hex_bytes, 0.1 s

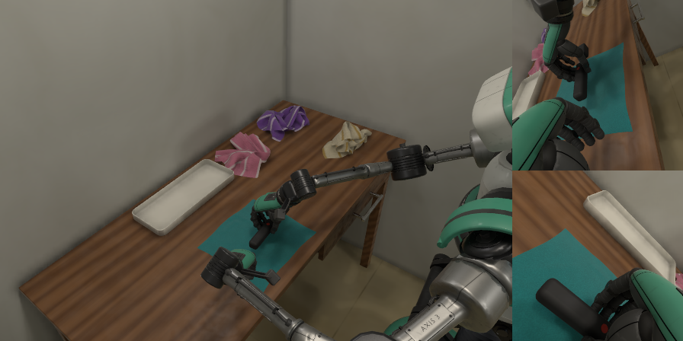R -2 866 818, 1 100 1, -88 0 47, 25, tips 15 27 124, 20 67 125, 4 66 125, -12 65 122, -28 63 110. L -55 831 598, -1 100 1, -25 1 -97, 40, tips 15 -19 124, 21 -74 125, 4 -74 125, -12 -75 122, -27 -77 109. Base. Camera 1708, -2 62 78, 100 4 0

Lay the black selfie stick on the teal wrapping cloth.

85A7F48658077F3838E71800800800800800800800800800800800800800800800800800800800800800959800800800800800800800800800800800800800800800800800800
